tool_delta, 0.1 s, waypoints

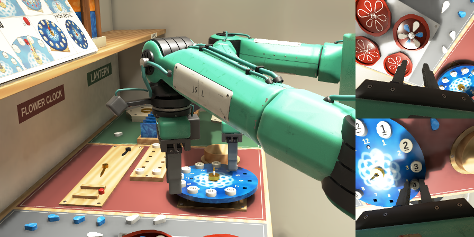R 123 384 974, 0 100 0, 16 0 99, 21. L -15 298 682, 0 100 0, -11 0 99, 36. Base. Camera 435, -1 26 96, 100 3 0

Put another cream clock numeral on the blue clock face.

R500499500500500500510 L500501500500500499500 B500500500
